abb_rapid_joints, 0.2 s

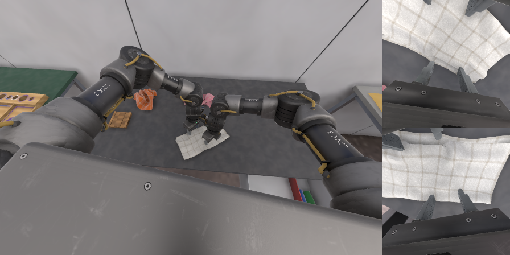R joints 72 3 -106 86 -71 -17 115, 442 -29 844, 0 1 -100, 85 -53 0, 55. L joints 82 6 -122 85 -57 -5 48, 486 82 844, 0 0 -100, -85 53 0, 57. Torso joints 845. Base. Head 12 60. Camera 115 14 1524, 49 10 -87, 21 -98 0
T_ROB_R: MoveAbsJ [72.2,3.1,-106.2,86.3,-71.4,-16.7,115.2], vmax, fine, tool0;
T_ROB_R: g_MoveTo 55.3;
T_ROB_L: MoveAbsJ [81.6,5.7,-121.9,85.1,-56.8,-5.4,48.1], vmax, fine, tool0;
T_ROB_L: g_MoveTo 57.1;
Set_torso [844.8];
Set_base [0.0,0.0,0.0];
Set_head [12.0,60.0];

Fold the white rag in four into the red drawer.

T_ROB_R: MoveAbsJ [71.5,3.3,-106.8,87.6,-71.1,-17.6,125.5], vmax, fine, tool0;
T_ROB_L: MoveAbsJ [81.7,2.1,-123.6,79.9,-54.8,-2.4,38.3], vmax, fine, tool0;
T_ROB_L: g_MoveTo 54.6;
